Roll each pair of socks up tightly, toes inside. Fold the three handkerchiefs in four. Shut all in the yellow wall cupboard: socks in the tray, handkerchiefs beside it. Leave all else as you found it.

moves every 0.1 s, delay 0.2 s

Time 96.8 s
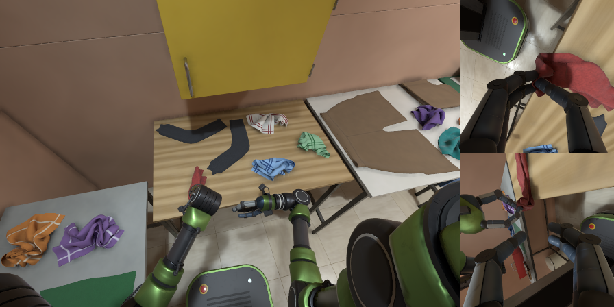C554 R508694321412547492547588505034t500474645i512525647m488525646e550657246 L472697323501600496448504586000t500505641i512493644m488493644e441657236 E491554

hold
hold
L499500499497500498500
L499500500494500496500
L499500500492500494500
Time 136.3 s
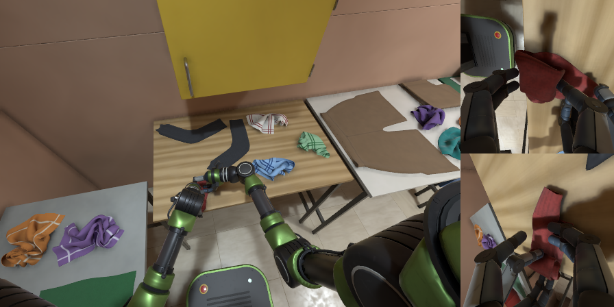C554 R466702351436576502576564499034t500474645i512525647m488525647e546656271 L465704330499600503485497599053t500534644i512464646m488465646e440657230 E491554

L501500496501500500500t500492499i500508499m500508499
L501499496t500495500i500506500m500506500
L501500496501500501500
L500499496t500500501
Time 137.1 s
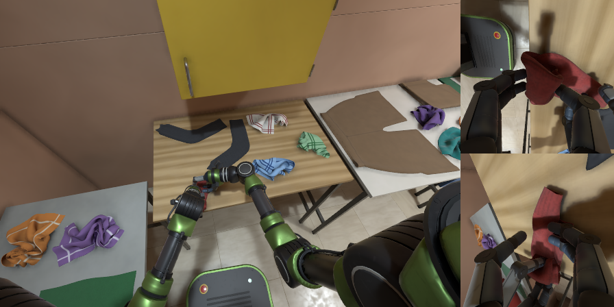C554 R466702351436576502576564499034t500474645i512525647m488525647e546656271 L465704328499600505485495599029t500523644i512477646m488477646e439657228 E491554

Lt500493499i500505499m500505499
L500500497t500491498i500506499m500506499
L500500498t500494499
Lt500498500
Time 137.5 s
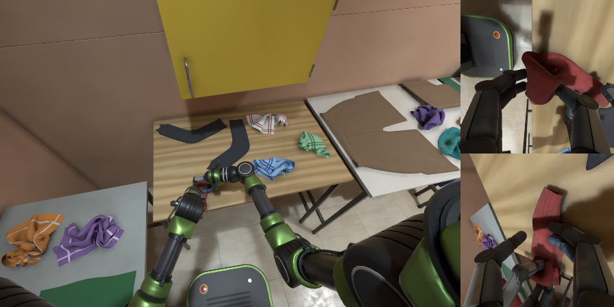C554 R466702351436576502576564499034t500474645i512525647m488525647e546656271 L465704327499600506485494599025t500521644i512479646m488479646e438656226 E491554

Li500501500m500501500
Lt500501501
Lt500502501i500500501m500500501
Lm500499501
hold
R504497500
R509489502
R517484503500500501500
R524483503500499504500m500499500
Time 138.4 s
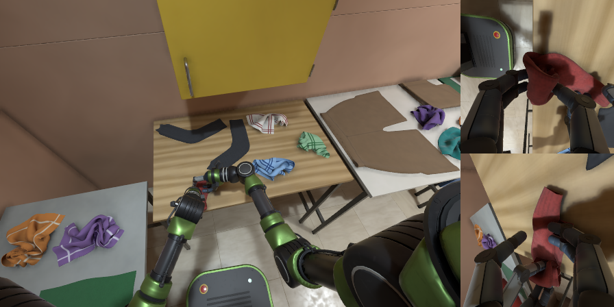C554 R466702352436576502576564499034t500474645i512525647m488525647e546656271 L465704327499600506485494599021t500519645i512481646m488481646e438656226 E491554

R531486501500499506500i500498500
R538489498500498508500i500496499
R543491495500498509500i500495499
R546493492500497510500
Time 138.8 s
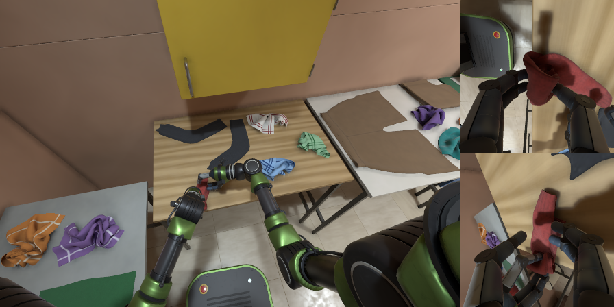C554 R473697352433574501574567499037t500474645i512530648m488526647e548656269 L465704327499600506485494599021t500519645i512481646m488481646e438656226 E491554

R545494490500497510500 L500499500496500500500i500499500
R541496487500497510500 L500498501489499499500t500501501
R536498483499497509500 L500497502483499497500
R531499480499497509500 L500496503479500496500
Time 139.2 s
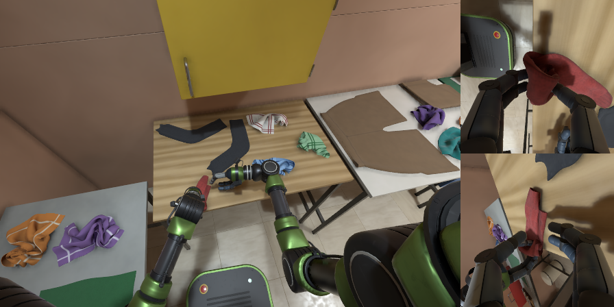C554 R487694350425567500567575501034t500474645i512525647m488525647e551657266 L465704327499600505485495599021t500519645i512481646m488481646e438656226 E491554

R527501475499497508500 L500496503477500496500
R524501470500496508500 L500496502476500496500i500501500
R522501466500496508500 L500496502477500497500
R519501464499496508500 L499496502479500497500t500499500
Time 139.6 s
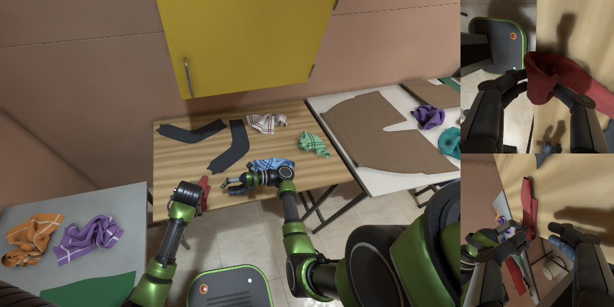C554 R498694344419558497558581502034t500474645i512525647m488525647e552657262 L465703328503599484485516597023t500520646i512480646m488481646e442657237 E491554

R517502463499497507500 L500496502481500497500
R513502463499497506500 L499496502482500497500
R509502469500498505500 L500496502482500497500m500501500
R505501481500498503500 L499496502482500497500
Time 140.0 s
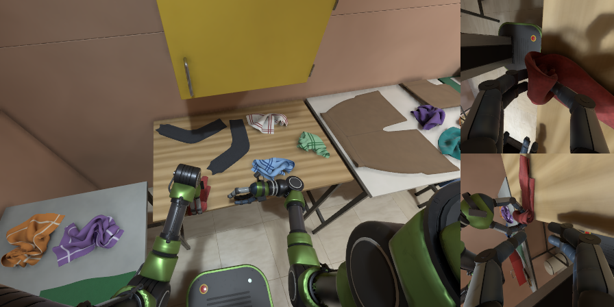C554 R505694333414551493551586504034t500474645i512525647m488525647e552657255 L465702328506591460486541590022t500520646i512481646m488481646e446656251 E491554

L499497502482500497500
L499497502482500497500
L500497502482500497500i500501500
L499497502482500497500
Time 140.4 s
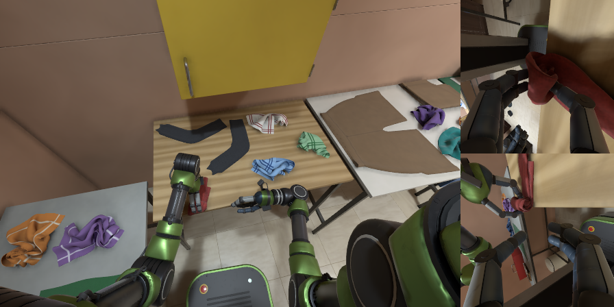C554 R507695325412547492547588505034t500474645i512525647m488525647e551657250 L465701328509581442487559580021t500520646i512481646m488481646e447654262 E491554

L500497502482500497500
L499497501482500497500t500499500
L500497501486500498500
L499498500491500499500
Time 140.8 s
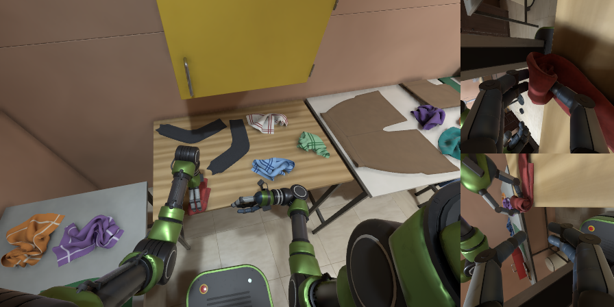C554 R507695325412547491547588505034t500474645i512525647m488525647e551657250 L465700328511567426490575566021t500520646i512482646m488482646e448651272 E491554

hold
Lm500501500
hold
hold
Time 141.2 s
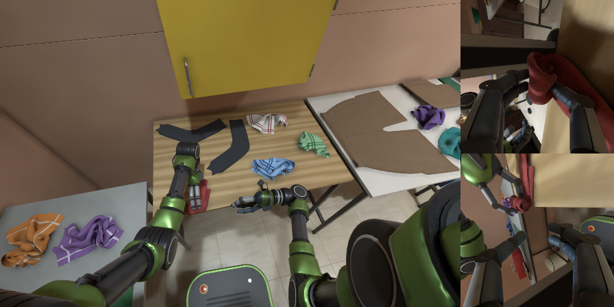C554 R507695325412547491547588505034t500474645i512525647m488525647e551657250 L465699329512556418491583555020t500519646i512482646m488482646e448648279 E491554

L501500497503500500500
L501500496506501500500
L501499496511501501500
L500498499514500502500
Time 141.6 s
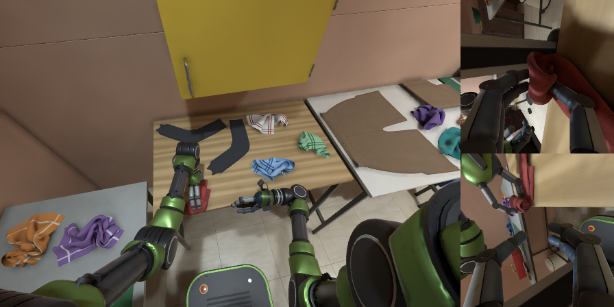C554 R507695325412547491547588505034t500474645i512525647m488525647e551657250 L465699329512556418491583556020t500519646i512482646m488482646e448648279 E491554

L499498500516500502500
L499498502517500503500t500501500i500499500m500498500
L499498502518500503500t500502500i500498500
L500499502518500503500t500504500i500496500m500496500
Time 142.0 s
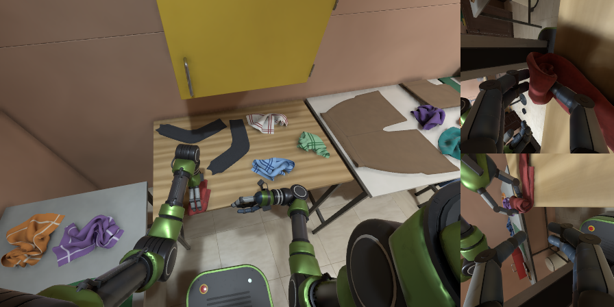C554 R507695325412547491547588505034t500474645i512525647m488525647e551657250 L465699328511567427490574567020t500519646i512482646m488482646e448651272 E491554

L500499502518500502500t500504500i500496500m500496500
L500498501518500502500
L499498501518500503500t500502500
L499497500519500503500
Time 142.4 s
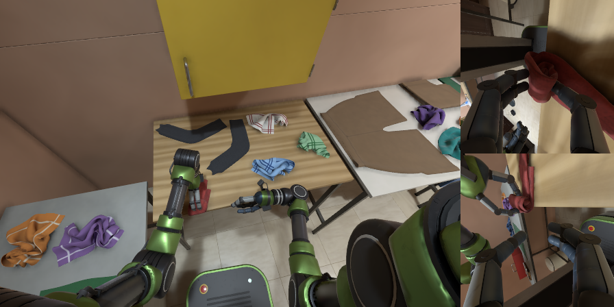C554 R507695325412547491547588505034t500474645i512525647m488525647e551657250 L465699330509581442488558580027t500522646i512479646m488479646e447654263 E491554

L500497500519500503500
L500496499519500503500
L500496499519500503500
L500496499519500503500
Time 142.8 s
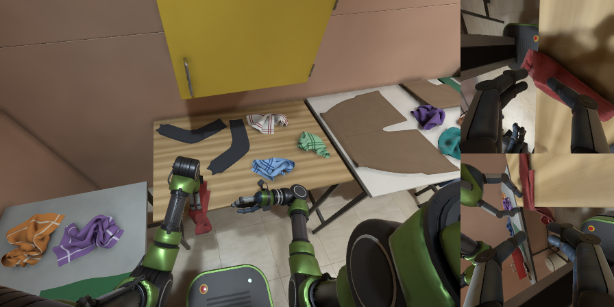C554 R507695325412547491547588505034t500474645i512525647m488525647e551657250 L465699331506592461487540591030t500524646i512477647m488477646e446656253 E491554

L500496498519500503500
L500496497519500503500
L500496495519500503500
L500496495519500503500t500499500
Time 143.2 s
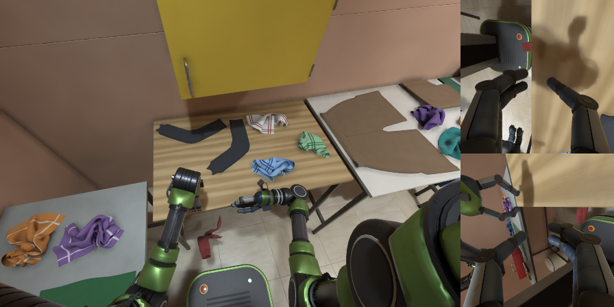C554 R507695325412547491547588505034t500474645i512525647m488525647e551657250 L465698331503598481486519597030t500524646i512477647m488477646e444657243 E491554

L500496495519500503500t500496499i500503500m500502500
L501496495518500502500t500496500m500503500
L501497495t500497499i500502500m500501500
L501498495505500500500t500495498i500504499m500504499
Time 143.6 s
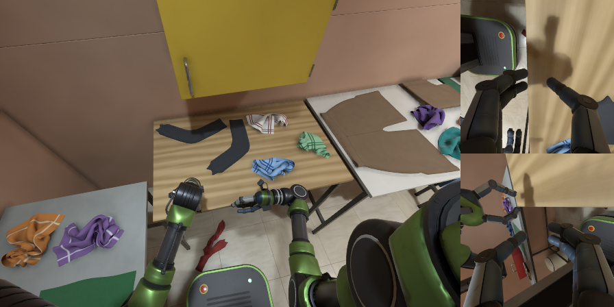C554 R507695325412547491547588505034t500474645i512525647m488525647e551657250 L465696331499600503485497599029t500523646i512478647m488478646e440657231 E491554

L500499497499500500500t500496500i500505500m500504500
L500500497497500500500
L500501497496500499500t500498501i500504500m500503500
L501501496496500499500t500497500i500503500m500504500
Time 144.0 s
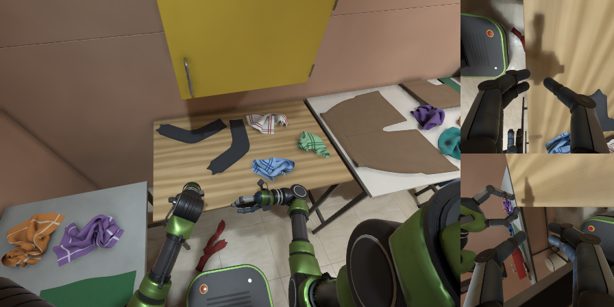C554 R507695326412547491547588505034t500474645i512525647m488525647e551657251 L465696330498599512485488598019t500518644i512482646m488481646e438656226 E491554

Lm500502500
Lt500499500m500502500
L500499499t500498500i500502500
Lt500494498i500505499m500504499
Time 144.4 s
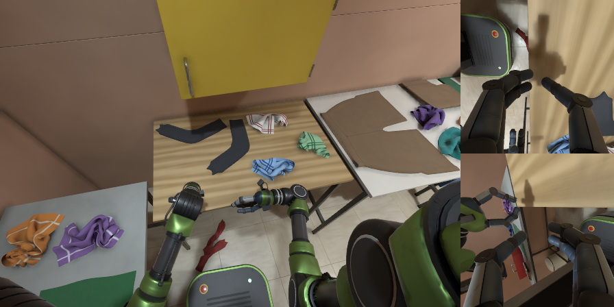C554 R507695326412547491547588505034t500474645i512525647m488525647e551657250 L465696329499600508485492599013t500515645i512486646m488485646e438657227 E491554

Lt500499500i500501500m500501500
Lt500502501i500499501
Li500498501m500499501 B497498500
B490491500
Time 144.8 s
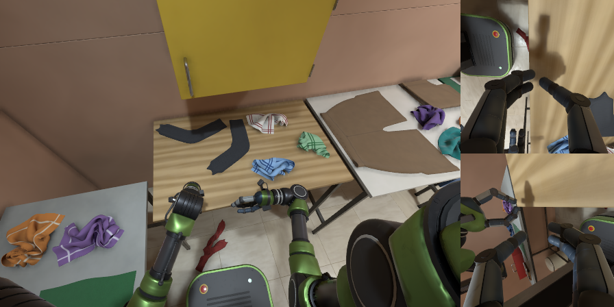C554 R507695326412547491547588505034t500474645i512525647m488525647e551657250 L465696329499600508485492599006t500511644i512489646m488487646e439657227 E491554

Li500499500 B480481500
B469471500
B461464500
B456459500
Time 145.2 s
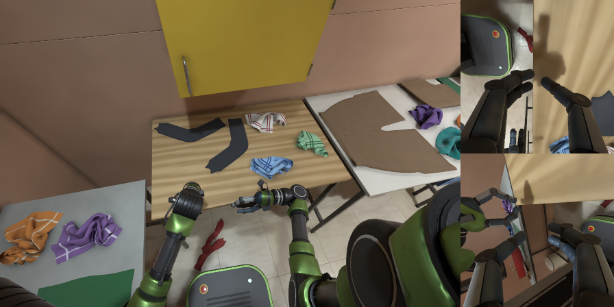C556 R512696318413548491547588505034t500474645i512525647m488525647e557659242 L470698321500600507485493599011t500515646i512487647m488486647e445658218 E491554

B455458500
B457460500
B462465500
B469472500
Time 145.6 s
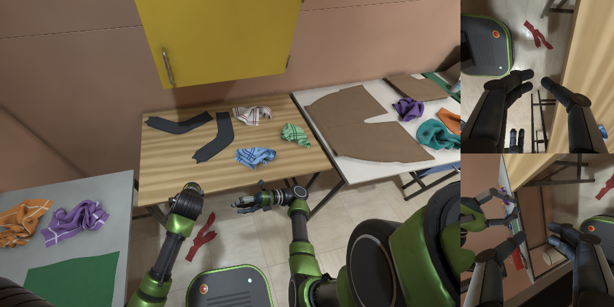C555 R509692322412547491547588505034t500474645i512525647m488525647e553654247 L467693325499600508485492599011t500515646i512486647m488486647e440654224 E491554

B479481500
B490490500
R497500501
hold
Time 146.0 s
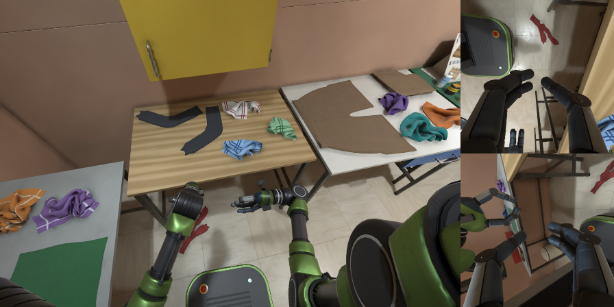C554 R508692323412547490546588506034t500474645i512525647m488525647e552655249 L466694326499600508484492598011t500515646i512486647m488486647e440655225 E491554

hold
hold
hold
L506499499501495495500
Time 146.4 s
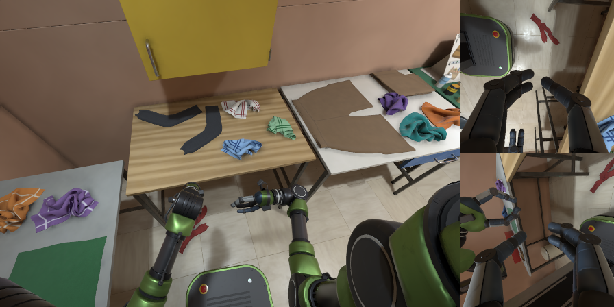C555 R508693324412547490547588506034t500474645i512525647m488525647e553655249 L465694326499600507484493598011t500515646i512486647m488486647e440654224 E491554

L510500501501490489500
L512501502500486485500
L514500503500484483500
L514499503500484483500
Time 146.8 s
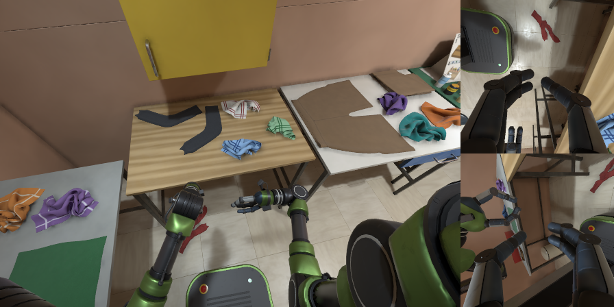C554 R510695322412547491547588505034t500474645i512525647m488525647e554657247 L469696326503600508480493598011t500515646i512486647m488486647e441657224 E491554

L514498503501484483500t500501500i500499500m500499500
L514497504501484483500
L513496505501484483500
L512496506500484483500
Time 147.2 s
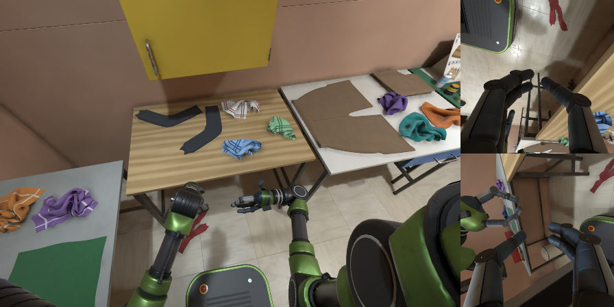C555 R508692324412547490547588506034t500474645i512525647m488525647e553655249 L472694328521597511461498592012t500515646i512486647m488486647e441654225 E491554

L511495506500484483500
L511494506500484484500
L510494507500483484500
L510493508500483484500
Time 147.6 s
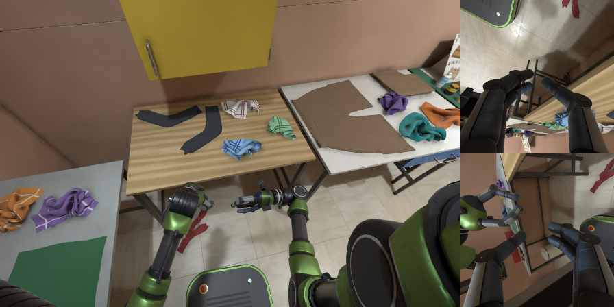C555 R508692324412547490547588506034t500474645i512525647m488525647e552655249 L476693330537592516445507583013t500516646i512486647m488485647e441654225 E491554

L509493508500483484500t500501500i500499500
L507492509500484484500
L506492509500484484500
L505492510500484484500
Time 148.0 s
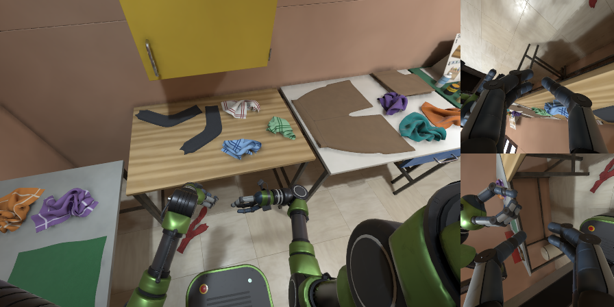C555 R508692324412547490547588506034t500474645i512525647m488525647e552655249 L480690333549584525433518572013t500516646i512485647m488485647e441654225 E491554

L505491510500483484500m500499500
L504491510500483484500
L503490510499483484500
L501491510499483484500
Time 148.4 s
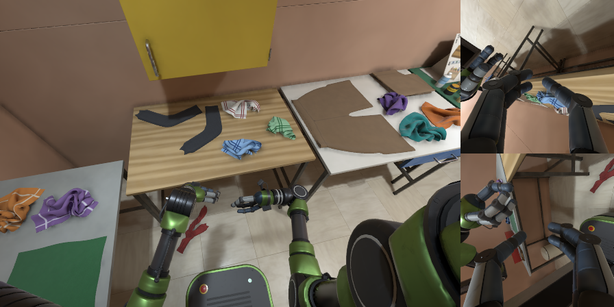C555 R508692324412547490547588506034t500474645i512525647m488525647e552655249 L482688337558574535425531558015t500516646i512485647m488485647e441654225 E491554

L500491511499483484500t500501500i500499500
L499491511499483484500
L499490511499483484500
L498490511499483484500
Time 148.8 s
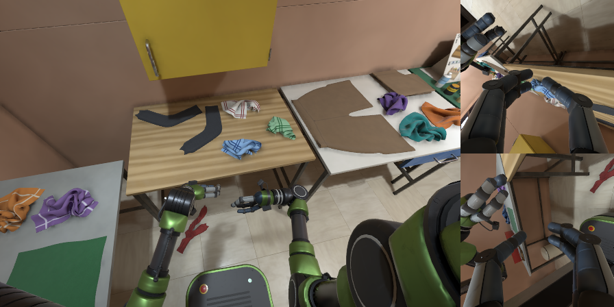C555 R508692324412547490547588506034t500474645i512525647m488525647e552655249 L483685341562563546422546543015t500517646i512485647m488484647e441654225 E491554

L496490511499483484500m500499500
L495491511499483484500
L494491511499483485500
L493492510499483485500
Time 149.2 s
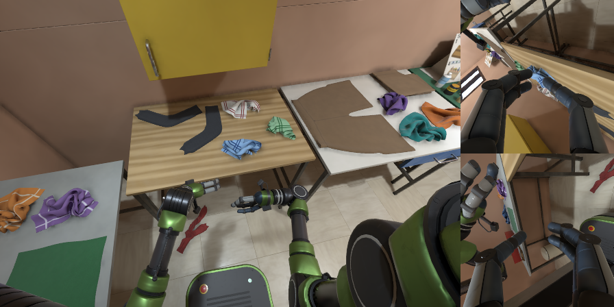C555 R508692324412547490547588506034t500474645i512525647m488525647e552655249 L482681345563552558425561527016t500517646i512484647m488484647e442655225 E491554

L492492510499483485500t500501500i500499500
L491492510499483484500
L490492510499482485500
L488493509498482485500
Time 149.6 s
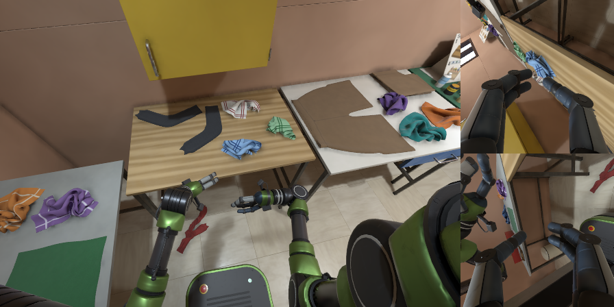C555 R508692324412547490547588506034t500474645i512525647m488525647e552655249 L480678349559542569433573512017t500518646i512484647m488484647e442655225 E491554

L488494509498482485500m500499500
L487494508498483485500
L487494508498483485500
L486495507498483485500
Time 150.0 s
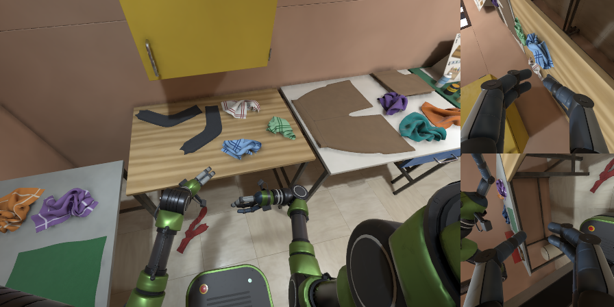C555 R508692324412547490547588506034t500474645i512525647m488525647e552655249 L476676353550534580446584498018t500518646i512483647m488483647e442655225 E491554

L486496507498482485500t500501500i500499500m500499500
L485497506498482485500
L484497506498482485500
L483498505498483485500
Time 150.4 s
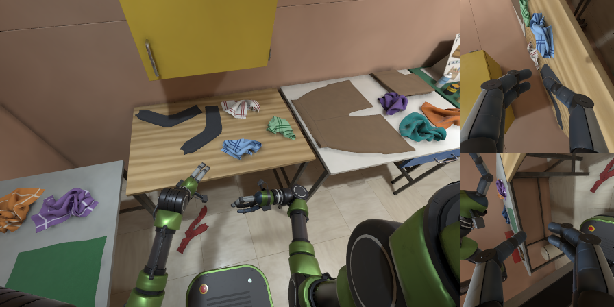C555 R508692324412547490547588506034t500474645i512525647m488525647e552655249 L472674356539528588463592487019t500518646i512483647m488483647e442655225 E491554

L483499504498483485500
L483500503498483485500
L484500502497483486500
L489500501498488490500
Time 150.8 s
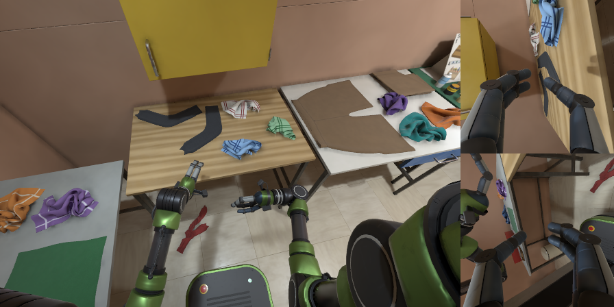C555 R508692324412547490547588506034t500474645i512525647m488525647e552655249 L466674358525524594483596479020t500519646i512482647m488482647e443655225 E491554

L494500500
L498500500500498498500
hold
hold
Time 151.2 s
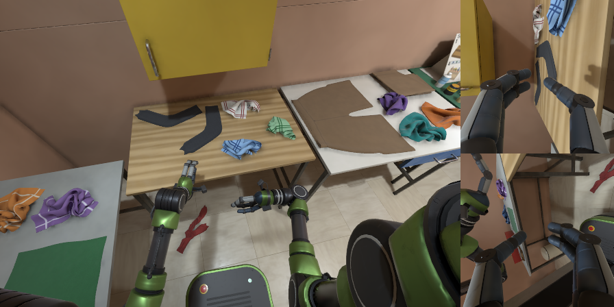C555 R508692324412547490547588506034t500474645i512525647m488525647e553655249 L461674359514524596499597476020t500519646i512482647m488482647e443655225 E491554

L500499499
hold
hold
L499499499
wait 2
L500499499
hold
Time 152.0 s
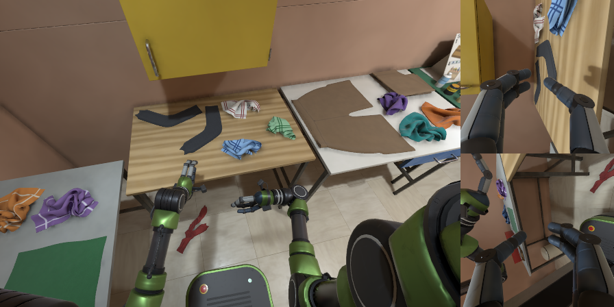C555 R508692324412547490547588506034t500474645i512525647m488525647e552655249 L461674359513524596499597476020t500519646i512482647m488482647e443655225 E491554

hold
L495500499499494495500
L489501500498488490500t500501500i500499500m500499500
L484502500497484487500
L483503499497483486500
L483504499497483485500
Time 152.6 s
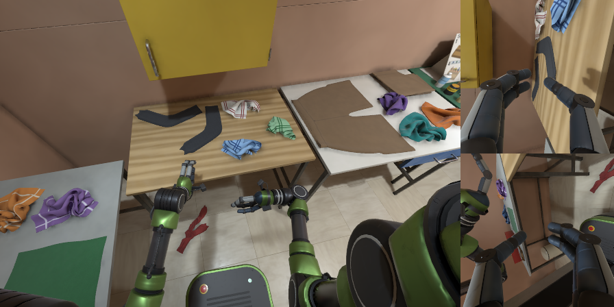C555 R508692324412547490547588506034t500474645i512525647m488525647e552655249 L459674359508525597507596475021t500520646i512482647m488482647e443655225 E491554

L483505498497482485500
L483505497497482485500
L484505496496482485500
L484506495496482485500
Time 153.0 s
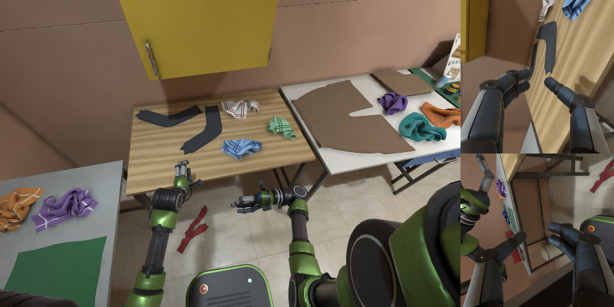C555 R508692324412547490547588506034t500474645i512525647m488525647e553655249 L453676359493528596528593475022t500520646i512481647m488481647e443655225 E491554

L484507495496482486500t500501500i500499500m500499500
L485508494496482486500
L486508493496483486500
L487508492496483485500
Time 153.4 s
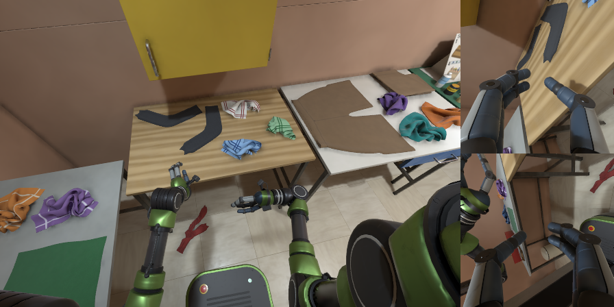C555 R508692324412547490547588506034t500474645i512525647m488525647e553655249 L447678358479535591548585479023t500521646i512481647m488481647e443655225 E491554

L487509492496483485500
L488509491496482485500
L488510491496482486500
L490510490496482486500
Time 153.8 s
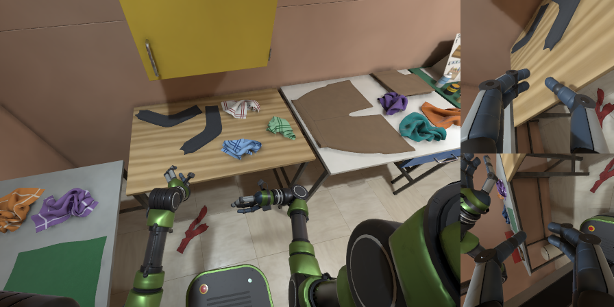C555 R508692324412547490547588506034t500474645i512525647m488525647e553655249 L443681355468544584565574486024t500521646i512480647m488480647e443655225 E491554

L491510489496482486500t500501500i500499500m500499500
L492510489496482486500
L492510488495483486500
L493511488495483486500
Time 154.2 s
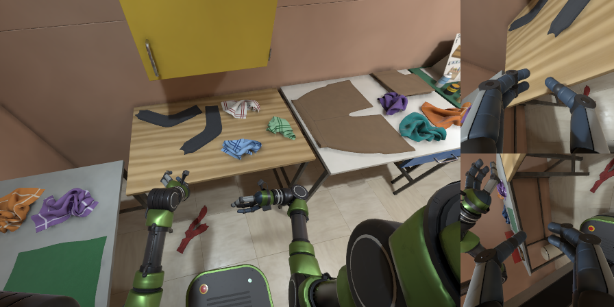C555 R508692324412547490547588506034t500474645i512525647m488525647e553655249 L439685352459553574578562498025t500521646i512480647m488480647e444655225 E491554

L494511488495483485500
L496511487495482485500
L497510487495482486500
L498510486495483486500
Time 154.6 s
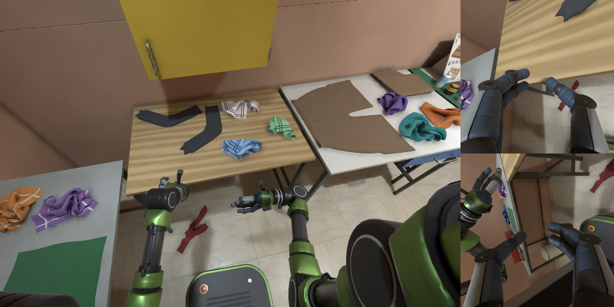C555 R508692324412547490547588506034t500474645i512525647m488525647e553655249 L437689348456564563587549512026t500522646i512479647m488479647e444655225 E491554

L499510486495483486500i500499500
L500510486495483485500
L501510487494482485500
L502510487494482486500
